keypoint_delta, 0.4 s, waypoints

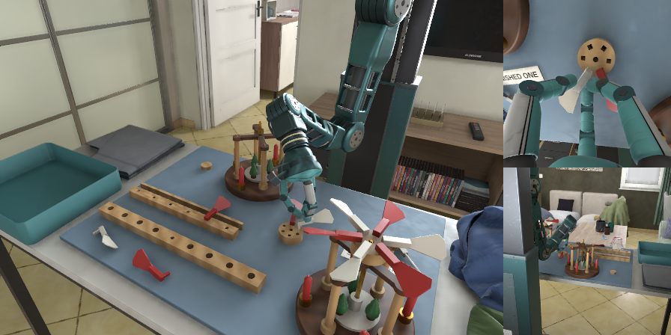R 123 493 616, 12 98 -17, -29 20 94, 11, tips 0 -25 152, 7 4 153, -7 4 153. Base. Camera 566, 0 52 86, 100 -1 0

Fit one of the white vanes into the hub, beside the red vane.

R510498464470512548473499535t500508500i499499499m501499499 B500500500
